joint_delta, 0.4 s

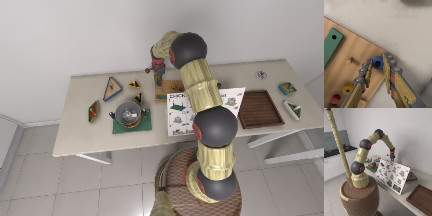R joints -15 37 24 72 0 46 75, 689 180 36, -1 0 -100, 86 50 -1, 23. Torso joints 260. Camera 44 191 871, 46 -3 -89, -5 -100 0

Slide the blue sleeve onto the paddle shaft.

R495469494516499521501477
